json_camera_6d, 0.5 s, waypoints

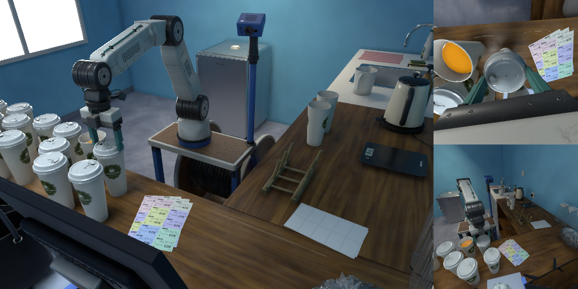R -341 0 1011, 2 86 50, 93 16 -32, 79. Camera 689, -2 -86 -50
{"arm": {"position": [-0.341, 0.000, 1.011], "rotation": [0.359, -0.476, 0.803, 0.933, 0.162, -0.321], "gripper": 0.079}}

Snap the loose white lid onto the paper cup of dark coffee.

{"arm": {"position": [-0.340, 0.002, 1.012], "rotation": [0.359, -0.475, 0.804, 0.933, 0.162, -0.321], "gripper": 0.101}}
